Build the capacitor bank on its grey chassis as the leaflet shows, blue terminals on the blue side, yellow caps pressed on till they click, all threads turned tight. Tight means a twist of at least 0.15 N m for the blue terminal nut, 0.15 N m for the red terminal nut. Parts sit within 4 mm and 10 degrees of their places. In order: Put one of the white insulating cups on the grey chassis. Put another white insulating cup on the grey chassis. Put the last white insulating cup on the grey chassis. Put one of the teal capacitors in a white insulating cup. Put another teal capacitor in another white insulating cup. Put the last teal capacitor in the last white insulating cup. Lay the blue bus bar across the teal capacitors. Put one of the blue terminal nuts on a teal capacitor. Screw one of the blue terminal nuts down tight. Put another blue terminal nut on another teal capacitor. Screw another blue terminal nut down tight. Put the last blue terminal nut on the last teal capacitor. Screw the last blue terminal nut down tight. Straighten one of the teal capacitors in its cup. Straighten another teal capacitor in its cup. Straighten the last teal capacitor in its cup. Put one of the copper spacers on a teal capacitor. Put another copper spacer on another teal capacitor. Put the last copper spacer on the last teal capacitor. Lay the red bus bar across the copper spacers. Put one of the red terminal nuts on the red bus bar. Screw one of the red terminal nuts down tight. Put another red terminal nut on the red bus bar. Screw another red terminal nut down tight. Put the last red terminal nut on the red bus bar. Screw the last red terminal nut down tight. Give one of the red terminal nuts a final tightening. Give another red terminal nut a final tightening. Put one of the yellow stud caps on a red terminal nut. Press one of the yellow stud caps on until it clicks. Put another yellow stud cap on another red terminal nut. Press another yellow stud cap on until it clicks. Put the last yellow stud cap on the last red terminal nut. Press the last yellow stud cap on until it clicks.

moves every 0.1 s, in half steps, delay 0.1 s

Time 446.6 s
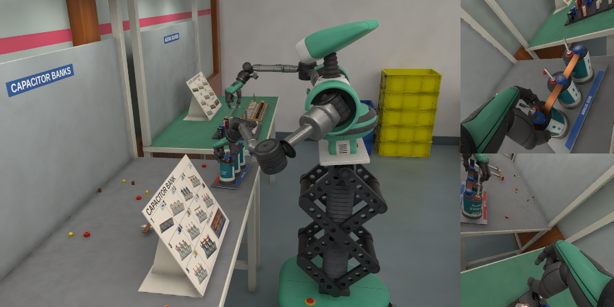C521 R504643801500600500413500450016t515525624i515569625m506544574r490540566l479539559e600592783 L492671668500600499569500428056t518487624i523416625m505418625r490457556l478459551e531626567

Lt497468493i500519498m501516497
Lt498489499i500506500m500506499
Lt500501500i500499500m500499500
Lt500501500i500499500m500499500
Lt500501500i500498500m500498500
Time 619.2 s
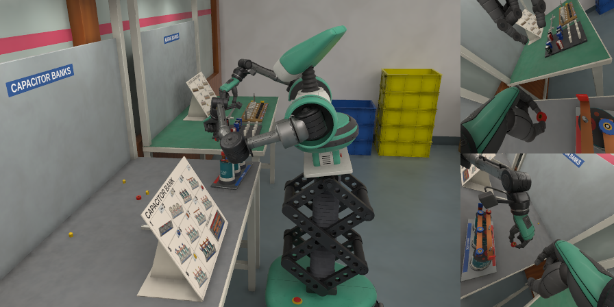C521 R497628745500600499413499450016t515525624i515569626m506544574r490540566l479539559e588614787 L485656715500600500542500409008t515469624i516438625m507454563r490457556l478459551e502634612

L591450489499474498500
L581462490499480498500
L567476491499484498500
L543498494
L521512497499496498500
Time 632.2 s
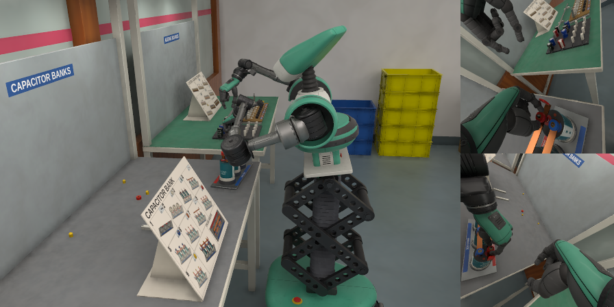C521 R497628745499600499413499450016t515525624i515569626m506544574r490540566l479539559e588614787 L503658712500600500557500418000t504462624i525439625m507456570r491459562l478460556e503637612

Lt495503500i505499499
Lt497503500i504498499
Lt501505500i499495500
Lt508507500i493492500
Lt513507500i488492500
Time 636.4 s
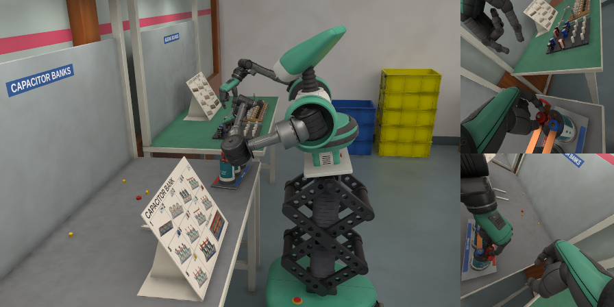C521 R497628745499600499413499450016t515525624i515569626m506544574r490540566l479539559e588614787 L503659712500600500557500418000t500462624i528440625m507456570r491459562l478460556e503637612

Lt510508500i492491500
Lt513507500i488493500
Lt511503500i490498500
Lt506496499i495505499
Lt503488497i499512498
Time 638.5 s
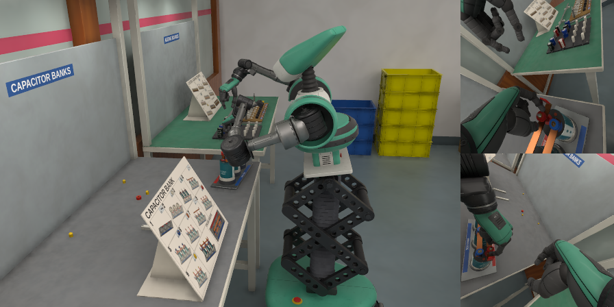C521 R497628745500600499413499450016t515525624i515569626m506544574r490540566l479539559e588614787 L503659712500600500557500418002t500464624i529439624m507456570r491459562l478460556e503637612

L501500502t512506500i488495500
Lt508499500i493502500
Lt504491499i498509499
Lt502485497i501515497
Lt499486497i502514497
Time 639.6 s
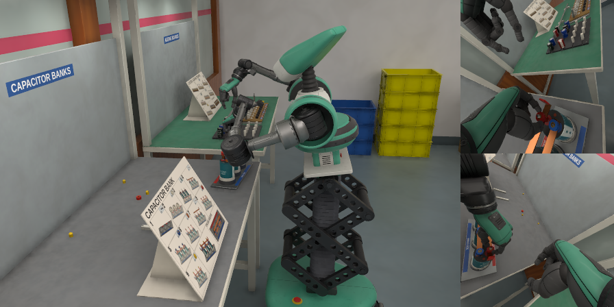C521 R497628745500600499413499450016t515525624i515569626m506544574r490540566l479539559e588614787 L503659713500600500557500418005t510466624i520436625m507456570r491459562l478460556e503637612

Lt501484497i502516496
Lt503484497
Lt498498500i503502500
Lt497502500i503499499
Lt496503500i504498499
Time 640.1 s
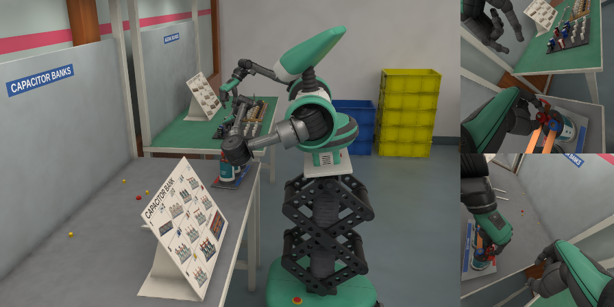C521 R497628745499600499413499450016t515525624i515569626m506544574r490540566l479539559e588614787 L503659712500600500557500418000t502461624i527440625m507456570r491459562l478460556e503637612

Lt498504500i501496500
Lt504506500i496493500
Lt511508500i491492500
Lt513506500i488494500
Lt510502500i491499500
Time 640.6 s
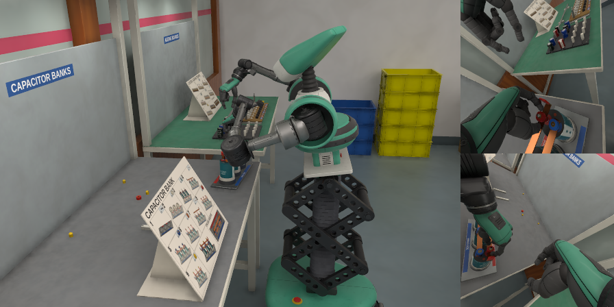C521 R497628745500600499413499450016t515525624i515569626m506544574r490540566l479539559e588614787 L503659712500600500557500418009t505468624i524434625m507456570r491459562l478460556e503637612

Lt505494499i496506499
Lt503487498i500513498
Lt502485497i502514497
Lt498487497i502514497
Lt498487496
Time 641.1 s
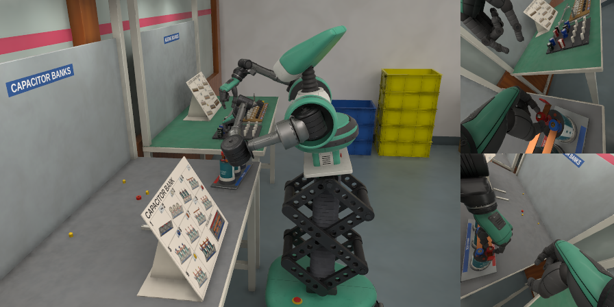C521 R497628745500600499413499450016t515525624i515569626m506544574r490540566l479539559e588614787 L503659713500600500557500418007t514467624i516435625m507456570r491459562l478460556e503637612

Lt498486496i503514496
Li504514496
Lt498485496i504515495
Lt499484496i503515495
Lt500484497i502516496
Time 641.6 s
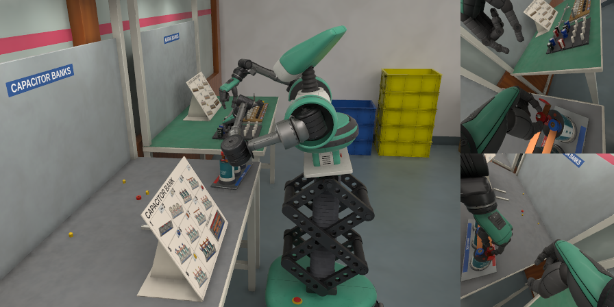C521 R497628745500600499413499450016t515525624i515569626m506544574r490540566l479539559e588614787 L503659713500600500557500418004t508465624i521436625m507456570r491459562l478460556e503637612

Lt502484497
Li499514496
Lt498500500i503500499
Lt496503500i504498499
Lt497504501i503497500
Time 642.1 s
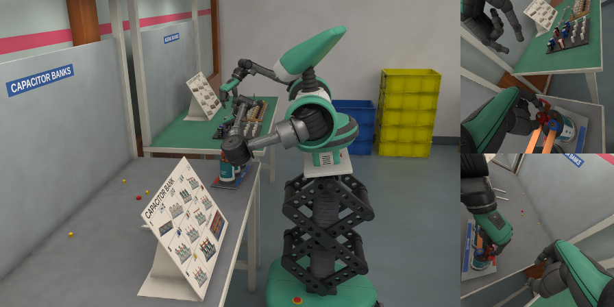C521 R497628745499600499413499450016t515525624i515569626m506544574r490540566l479539559e588614787 L503659712500600500557500418000t502461624i528440625m507456570r491459562l478460556e503637612

Lt501506500i499494500
Lt508507500i493492500
Lt513507500i488491500
Lt512504500i489496500
Lt507498499i494503500
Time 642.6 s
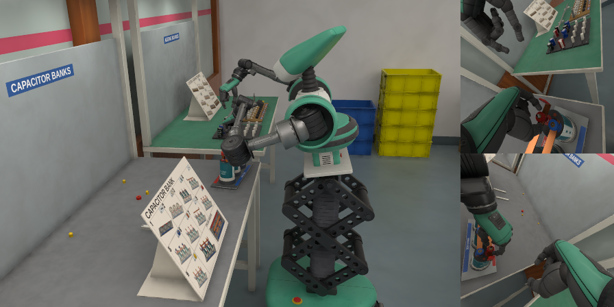C521 R497628745500600499413499450016t515525624i515569626m506544574r490540566l479539559e588614787 L503659713500600500557500418012t510470624i519431625m507456570r491459562l478460556e503637612

Lt504490498i499511499
Lt502485497i501515497
Lt499487497i502514496
Lt498487496
Lt498487496i503514496
Lt498486496i504514496
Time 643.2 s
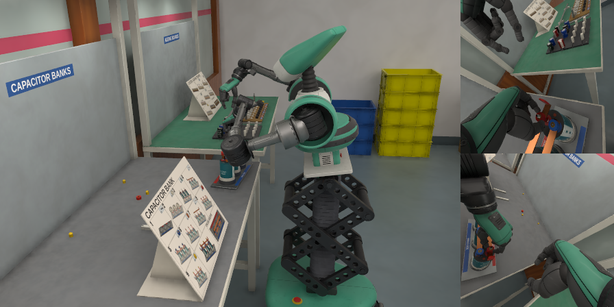C521 R497628745500600499413499450016t515525624i515569626m506544574r490540566l479539559e588614787 L503659713500600500557500418006t513467624i516435625m507456570r491459562l478460556e503637612

Lt498485497i504515496
Lt498485497i503515496
Lt500484497i502515496
Li501515496
Lt504485497i500515495
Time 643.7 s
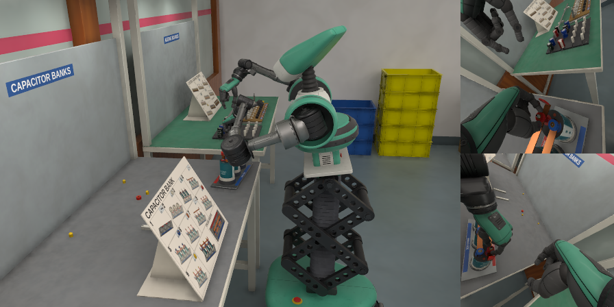C521 R497628745499600499413499450016t515525624i515569626m506544574r490540566l479539559e588614787 L503659713500600500557500418001t505463624i524438625m507456570r491459562l478460556e503637612

Lt498499500i503502499
Lt496502500i503499499
Lt496503500i504497500
Lt499505500i500495500
L501500502t505507500i495492500
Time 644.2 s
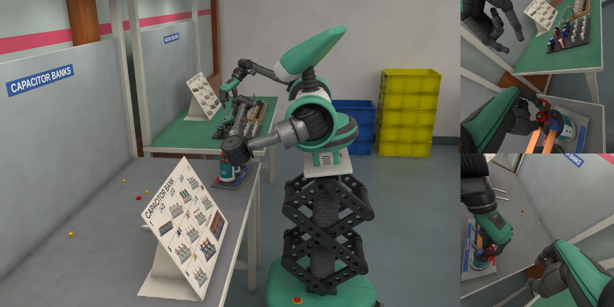C521 R497628745500600499413499450016t515525624i515569626m506544574r490540566l479539559e588614787 L503659712500600500557500418000t500463624i529440625m507456570r491459562l478460556e503637612

Lt512508500i490491500
R501500502 Lt513506500i488493500
Lt509500500i492500500
Lt505492499i497508499
Lt503486497i501514498
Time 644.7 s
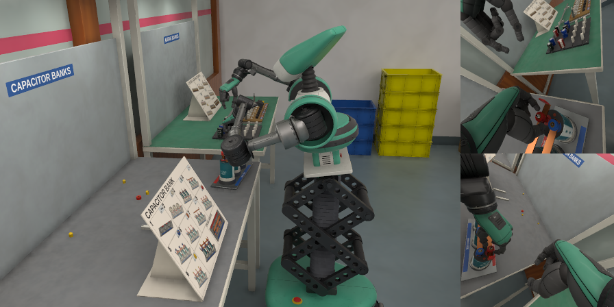C521 R497628745500600499413499450016t515525624i515569626m506544574r490540566l479539559e588614787 L503659713500600500557500418013t513471624i516431625m507456570r491459562l478460556e503637612

Lt502486497i502515497
Lt498487496
Li502514496
Lt497487496i503514496
Lt498486496i504515495
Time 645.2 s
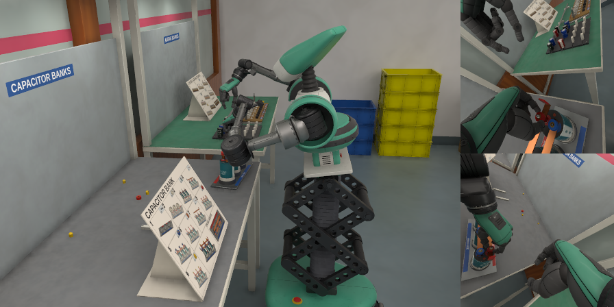C521 R497628745499600499413499450016t515525624i515569626m506544574r490540566l479539559e588614787 L503659713500600500557500418006t513466624i517435625m507456570r491459562l478460556e503637612

Lt498485497i504515496
Lt499484497i503515496
Li502515496
Lt502485497i500515495
Lt504485497
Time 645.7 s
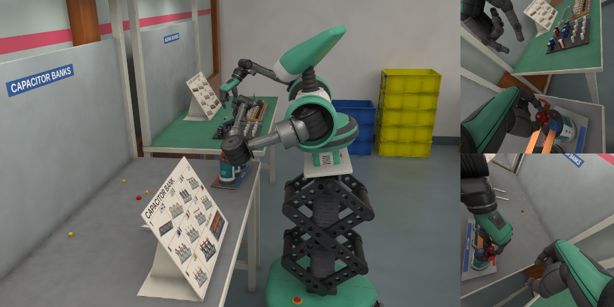C521 R497628745499600499413499450016t515525624i515569626m506544574r490540566l479539559e588614787 L503659712500600500557500418000t504462624i526440625m507456570r491459562l478460556e503637612

Lt497501500i503500500
Lt496503500i505498500
Lt497504500i503497500
Lt502507500i498494500
Lt509508500i492492500
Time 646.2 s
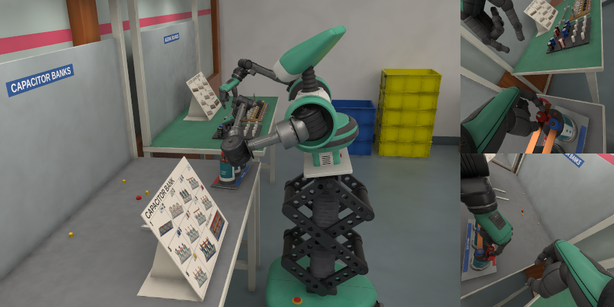C521 R497628745500600499413499450016t515525624i515569626m506544574r490540566l479539559e588614787 L502659712500600500557500418002t500464624i529439625m507456570r491459562l478460556e503637612

Lt513507500i488492500
Lt511503500i490497500
Lt507496499i495504499
Lt503488498i499512498
Lt502485497i501515497
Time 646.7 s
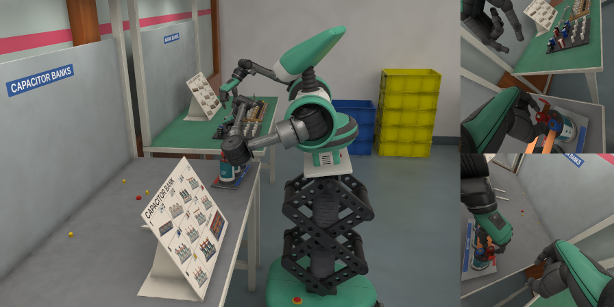C521 R497628745500600499413499450016t515525624i515569626m506544574r490540566l479539559e588614787 L503659713500600500557500418009t515469623i516433624m507456570r491459562l478460556e503637612

Lt498487497i502514497
Li503514496
Lt497487496
Li504515495
Lt498486497
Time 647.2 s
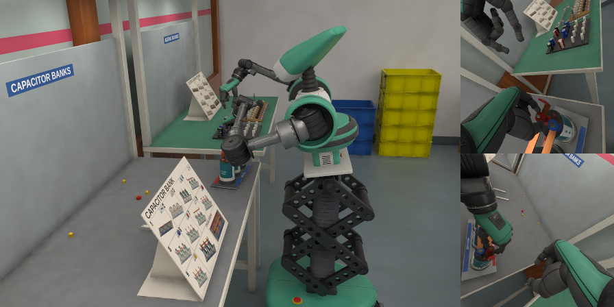C521 R497628745499600499413499450016t515525624i515569626m506544574r490540566l479539559e588614787 L503659713500600500557500418006t512466624i517435625m507456570r491459562l478460556e503637612

Lt499485497i504515496
Lt500484497i502515496
Li501515496
Lt504485498i499515496
Lt498500501i503501500
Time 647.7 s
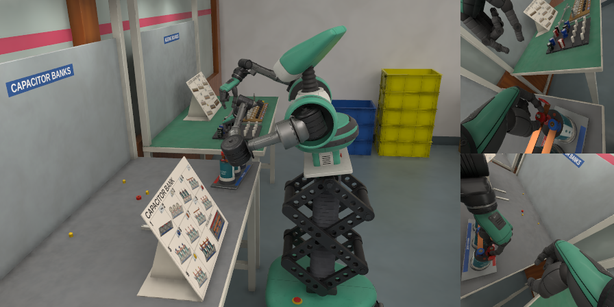C521 R497628745499600499413499450016t515525624i515569626m506544574r490540566l479539559e588614787 L503659712500600500557500418000t503461624i526440625m507456570r491459562l478460556e503637612

Lt496503500i504498500
Li503497500
Lt500505500i499495500
Lt507507500i494492500
Lt512508500i489491500
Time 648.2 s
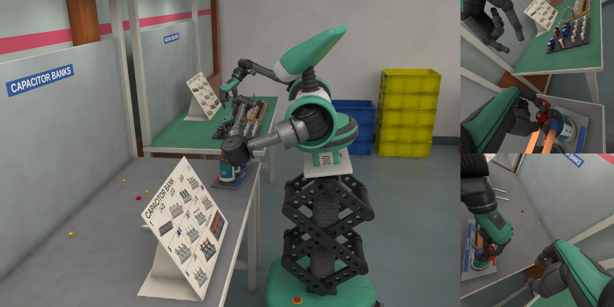C521 R497628745500600499413499450016t515525624i515569626m506544574r490540566l479539559e588614787 L503659712500600500557500418006t502466624i526437625m507456570r491459562l478460556e503637612

Lt513506500i489494500
Lt508499499i493501499
Lt504491498i498509498
Lt502485497i501515497
Lt498487497i502515497
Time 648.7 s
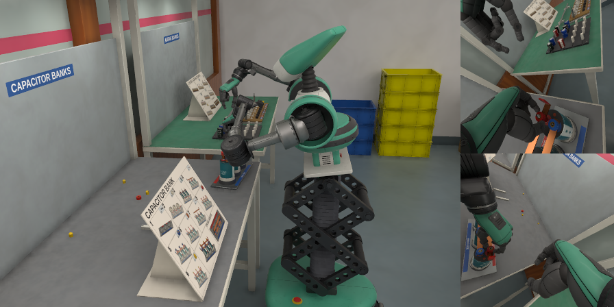C521 R497628745500600499413499450016t515525624i515569626m506544574r490540566l479539559e588614787 L503659712500600500557500418007t515467623i516434624m507456570r491459562l478460556e503637612

Lt498488497
Lt498487496i503514496
Lt498487497i503514496
Lt499486497i504515496
Lt499485497
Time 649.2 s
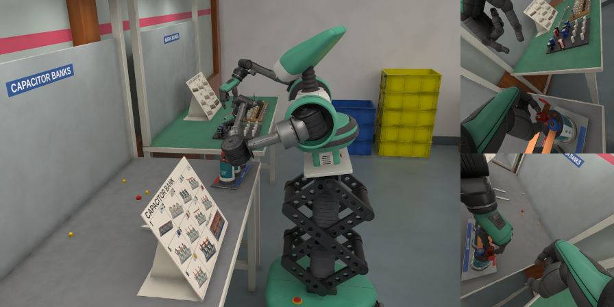C521 R497628745499600499413499450016t515525624i515569626m506544574r490540566l479539559e588614787 L503659713500600500557500418005t510465624i519436625m507456570r491459562l478460556e503637612

Lt500485497i503515496
Lt501485497i501515496
Lt503485497i500515495
Lt498499500i503502499
Lt497502500i504499499
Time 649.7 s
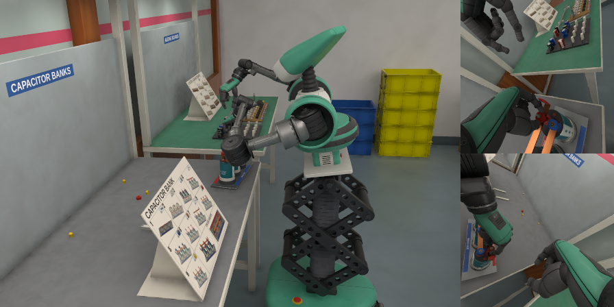C521 R497628745499600499413499450016t515525624i515569626m506544574r490540566l479539559e588614787 L503659712500600500557500418000t503461624i526440625m507456570r491459562l478460556e503637612

Lt496503500i504498500
Lt499504500i502496500
Lt504507500i496493500
L503500503t511508500i491491500
Lt513506500i488492500
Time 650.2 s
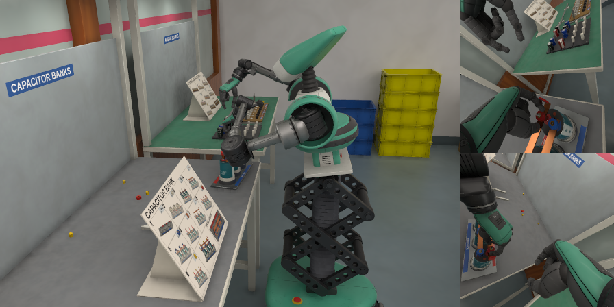C521 R497628745500600499413499450016t515525624i515569626m506544574r490540566l479539559e588614787 L503659712500600500557500418006t503467624i526436624m507456570r491459562l478460556e503637612

Lt510502500i491499500
Lt505494499i496506499
Lt503487497i500513498
Lt501485497i501515497
Lt498488497i502514497
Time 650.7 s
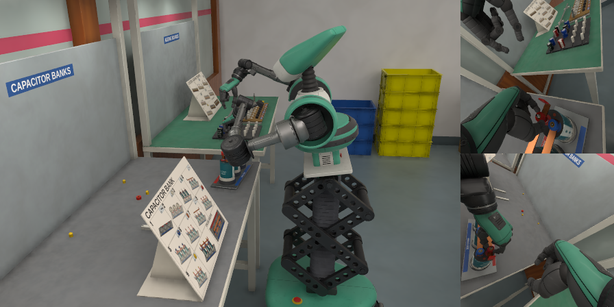C521 R497628745500600499413499450016t515525624i515569626m506544574r490540566l479539559e588614787 L503659713500600500557500418006t515466624i515435625m507456570r491459562l478460556e503637612

Lt498488497i503514496
Lt498487496
Lt498486496i504514495
Lt498485497i504515496
Lt498485497i503515496
Lt500484497i501515496
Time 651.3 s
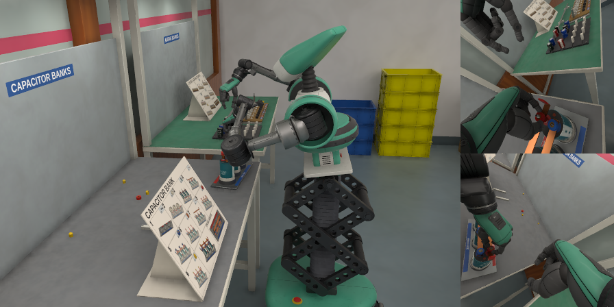C521 R497628745500600499413499450016t515525624i515569626m506544574r490540566l479539559e588614787 L503659713500600500557500418004t508465624i522437625m507456570r491459562l478460556e503637612

Li500515496
Lt504485497
Lt497500500i503501500
Lt496503500i505498499
Lt497504500i503497499
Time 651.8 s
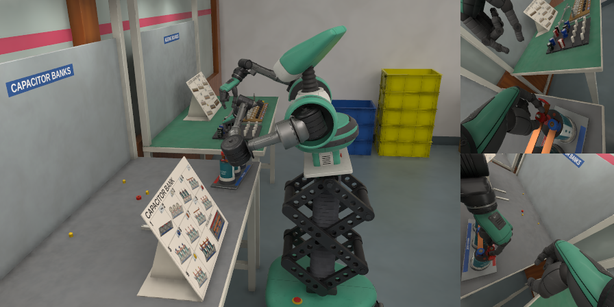C521 R497628745499600499413499450016t515525624i515569626m506544574r490540566l479539559e588614787 L503659712500600500557500418000t501462624i527440625m507456570r491459562l478460556e503637612

Lt502506500i499494500
Lt508507500i493491500
Lt513507500i489491500
Lt511504500i489495500
Lt507498499i494503500
